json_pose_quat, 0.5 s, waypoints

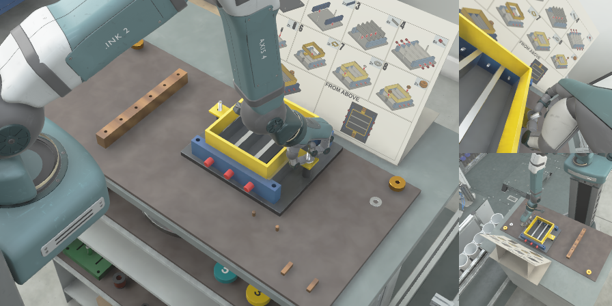R 548 -180 64, 2 -6 -100, 95 -30 4, 8, tips 18 30 107, 18 62 109, 6 44 65. Base. Camera -243 -623 1079, 52 42 -74, 63 -78 0
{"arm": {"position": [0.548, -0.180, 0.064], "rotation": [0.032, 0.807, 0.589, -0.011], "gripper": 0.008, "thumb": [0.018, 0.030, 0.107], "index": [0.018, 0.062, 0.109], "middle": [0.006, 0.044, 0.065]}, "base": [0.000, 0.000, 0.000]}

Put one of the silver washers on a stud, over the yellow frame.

{"arm": {"position": [0.547, -0.180, 0.065], "rotation": [0.031, 0.807, 0.590, -0.010], "gripper": 0.014, "thumb": [0.018, 0.025, 0.107], "index": [0.018, 0.067, 0.108]}}
